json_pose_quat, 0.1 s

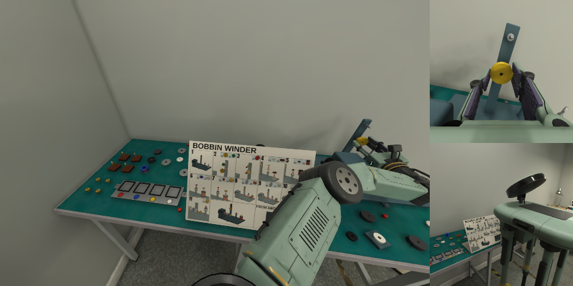R 843 -567 184, 100 0 1, -1 -97 26, 42. Base. Camera 243 12 555, 80 11 -58, 14 -99 0
{"arm": {"position": [0.843, -0.567, 0.184], "rotation": [0.093, 0.699, 0.090, 0.703], "gripper": 0.042}, "base": [0.000, 0.000, 0.000]}

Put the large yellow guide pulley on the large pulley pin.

{"arm": {"position": [0.854, -0.566, 0.184], "gripper": 0.034}}
